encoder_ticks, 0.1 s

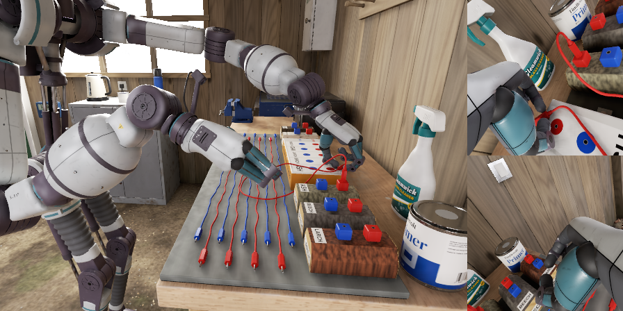R joints 10 19 9 122 3 -67 85, 662 -386 172, 74 35 -58, 43 -90 0, 4, tips 24 41 133, 26 76 135, 9 54 93. L joints 89 11 -105 60 67 -34 23, 878 -109 71, 14 6 -99, -76 64 -7, 3, tips 24 -41 133, 26 -76 135, 9 -54 93. Torso joints 567. Base. Camera 637 -880 377, -9 94 -33, 100 9 0
2162,2264,2150,3441,2077,1287,3019,4,24,41,133,26,76,135,9,54,93,3062,2172,855,2734,2815,1659,2309,3,24,-41,133,26,-76,135,9,-54,93,567,0,0,2048

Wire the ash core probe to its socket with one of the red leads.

2162,2264,2150,3441,2077,1287,3019,4,24,41,133,26,76,135,8,54,93,3062,2172,855,2734,2815,1659,2309,0,24,-45,133,26,-72,135,9,-54,92,567,0,0,2048
